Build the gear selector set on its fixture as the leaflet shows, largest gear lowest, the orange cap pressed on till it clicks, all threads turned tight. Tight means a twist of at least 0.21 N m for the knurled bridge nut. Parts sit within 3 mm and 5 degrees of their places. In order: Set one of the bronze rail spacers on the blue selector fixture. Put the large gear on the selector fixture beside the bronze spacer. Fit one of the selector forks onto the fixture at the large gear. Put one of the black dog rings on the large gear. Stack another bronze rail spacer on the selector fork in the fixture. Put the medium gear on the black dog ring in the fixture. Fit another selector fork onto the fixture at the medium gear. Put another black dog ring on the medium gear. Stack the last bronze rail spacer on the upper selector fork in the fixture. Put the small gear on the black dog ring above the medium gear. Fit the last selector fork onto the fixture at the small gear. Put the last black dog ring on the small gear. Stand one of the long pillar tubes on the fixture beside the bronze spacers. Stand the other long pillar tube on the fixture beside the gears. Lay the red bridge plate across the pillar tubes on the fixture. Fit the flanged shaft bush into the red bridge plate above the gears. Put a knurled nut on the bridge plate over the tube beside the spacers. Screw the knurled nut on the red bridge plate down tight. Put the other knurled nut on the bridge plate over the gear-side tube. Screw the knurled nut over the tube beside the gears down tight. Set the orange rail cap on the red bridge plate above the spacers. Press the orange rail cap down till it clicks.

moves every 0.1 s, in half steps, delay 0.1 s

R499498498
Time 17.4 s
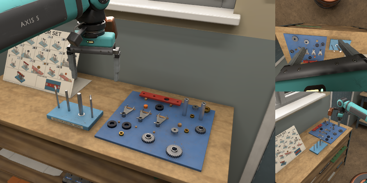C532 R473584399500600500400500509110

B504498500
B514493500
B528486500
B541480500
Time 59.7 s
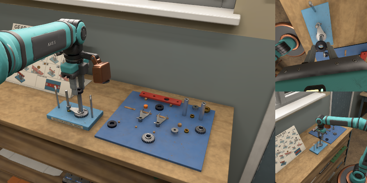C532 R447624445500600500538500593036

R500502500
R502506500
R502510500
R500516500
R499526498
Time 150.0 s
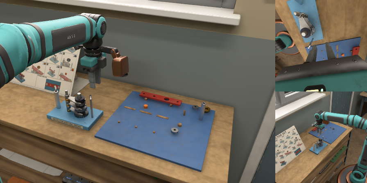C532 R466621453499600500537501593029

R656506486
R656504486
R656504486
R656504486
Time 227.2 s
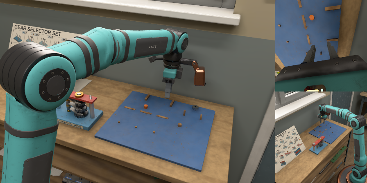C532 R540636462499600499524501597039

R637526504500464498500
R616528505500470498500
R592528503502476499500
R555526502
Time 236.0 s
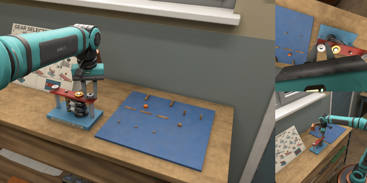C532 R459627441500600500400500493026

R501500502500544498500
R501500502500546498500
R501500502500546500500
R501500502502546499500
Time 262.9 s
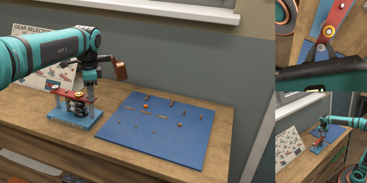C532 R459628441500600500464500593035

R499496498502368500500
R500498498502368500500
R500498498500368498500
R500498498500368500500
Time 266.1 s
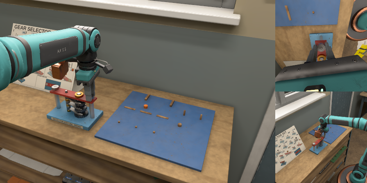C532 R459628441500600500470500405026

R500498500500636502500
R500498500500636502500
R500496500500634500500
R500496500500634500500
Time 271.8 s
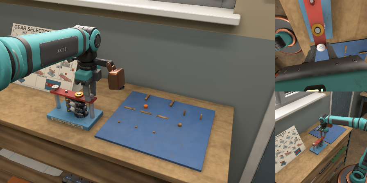C532 R459628441500600500523500597035

R500498498502438500479
R499498498502466500500
hold
hold
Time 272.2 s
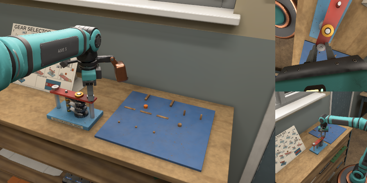C532 R459628441500600500479500598027

hold
hold
R499498498500522500500
R499498498500542500500
R500498498500564500500
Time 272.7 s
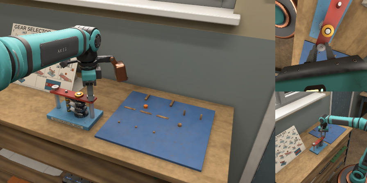C532 R459628441500600500483500599027

R500498498500572500500
R500498498500576500500
R498498500500574500500
R498498500500564500500
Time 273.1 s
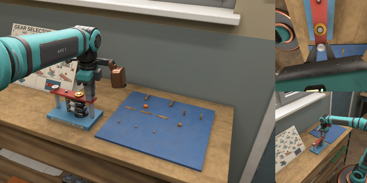C532 R459628441500600501525499597028

R500498500500552500500
R500498498500532500500
hold
hold
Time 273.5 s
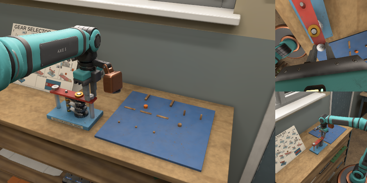C532 R459628441500600500551500586027

hold
R500498498500500500510
R500496498500500500508
R500482498
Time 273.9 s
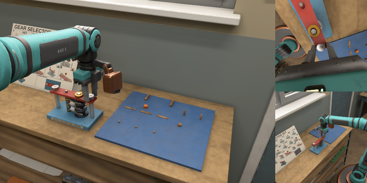C532 R460628441500600500552500586036

R502466499
R514450503502506500500
R532450512500514500500
R563474527500530500500
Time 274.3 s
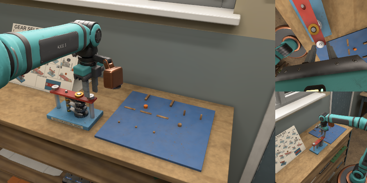C532 R461622441500600501553499585034

R595508539500544500495
R619536549500556500500
R633548555500560500500
R636552558500564500500
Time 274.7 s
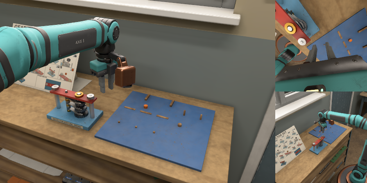C532 R477624449499600501574500567029

R638552558500564500500
R636550556500562498500
R629552554499558498500
R603558543499548498500
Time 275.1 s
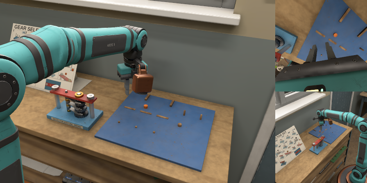C532 R502633459499600501594501535029

R573562531500536500500
R539554516500520498500
R515538504
R502520500500502498500
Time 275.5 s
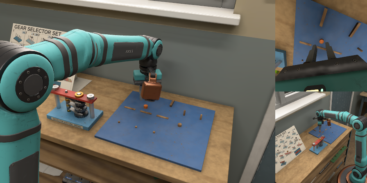C532 R514644464499600500599501515029

hold
hold
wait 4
R496496499
hold
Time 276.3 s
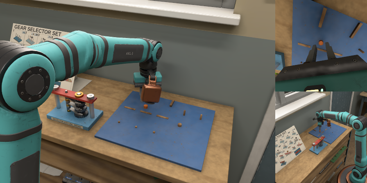C532 R514646465500600500599500514029

hold
hold
R499508498
R499518498
R499532496
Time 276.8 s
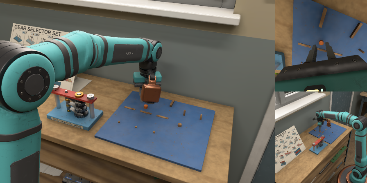C532 R514646465500600500599500515029

R499536498
R497532497
R498520500
R497510497
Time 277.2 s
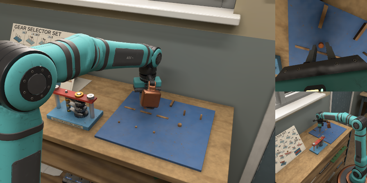C532 R514652464500600500599500514029

hold
hold
hold
R498496500500500500478
hold
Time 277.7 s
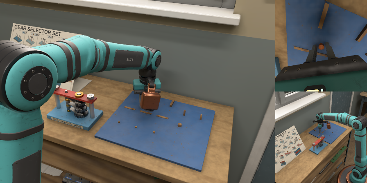C532 R514654464500600500599500515029

hold
hold
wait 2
R499484498
R495468497
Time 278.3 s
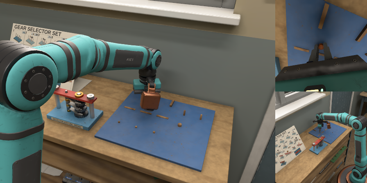C532 R514654464500600500599500514017

R479448495500498500500
R453440492500496500500
R419438487500492500500
R389442482500490500500
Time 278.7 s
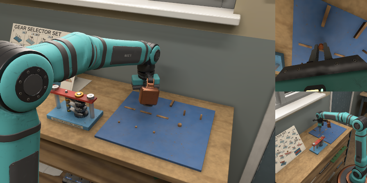C532 R511647464500600500599500515017

R370446477500488500500
R362448475500488500500
R361448477500486500500
R361448477500486500500
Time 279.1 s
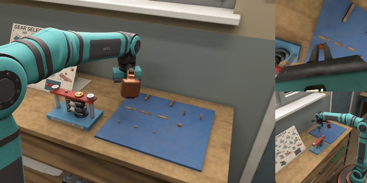C532 R491637461500600500598500522017

R361448477500486502500
R361448477501488502500
R362448475501488502500
R364448475501488502500
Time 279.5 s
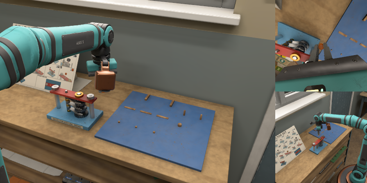C532 R467628457501600500596499530017

R370450477500488502500
R381456480500488502500
R403468483500490502500
R425482487500492502500
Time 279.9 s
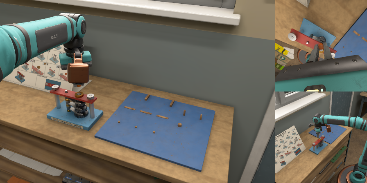C532 R444620453501600500593499536017

R453500492
R474512495
R492512498
R499506498
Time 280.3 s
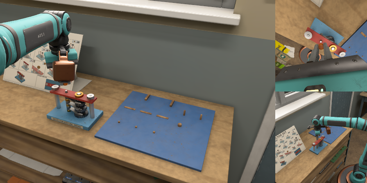C532 R433619451500600500592500539017

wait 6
R500498498
hold
hold
R502508500
R502520500
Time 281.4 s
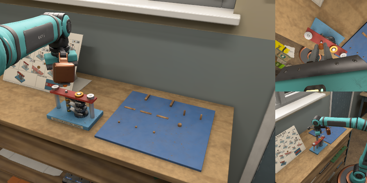C532 R433620451500600500592500539017

R502526500
R500524500
R500518498
R500512498
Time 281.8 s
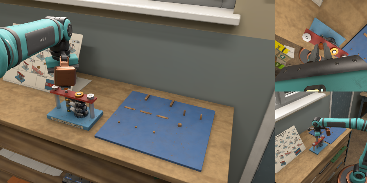C532 R434624451500600500592500539017

R500510498
R499508498
hold
hold
